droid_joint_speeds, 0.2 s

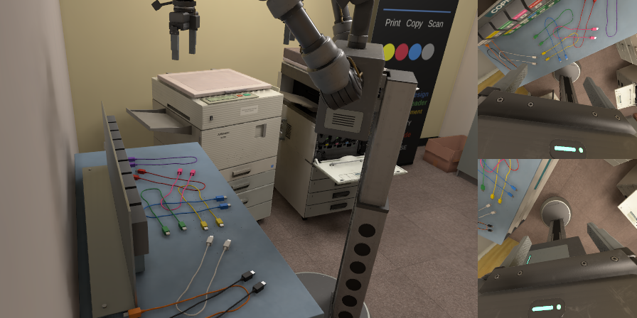R joints 159 19 -99 118 -62 63 -159, 298 -96 589, 0 0 -100, 0 -100 0, 110. L joints 145 15 -144 70 -84 60 122, 550 306 569, 0 0 -100, 0 -100 0, 110. Torso joints 876. Base. Camera 26 1417 789, 25 -87 -43, -95 -31 6

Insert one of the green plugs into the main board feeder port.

[0.04, 0.03, 0.12, 0.08, 0.04, 0.03, 0.16, 0.00, 0.12, 0.14, 0.16, 0.23, -0.02, -0.13, 0.15, 0.00, 0.000, 0.257, 0.000, 0.00]
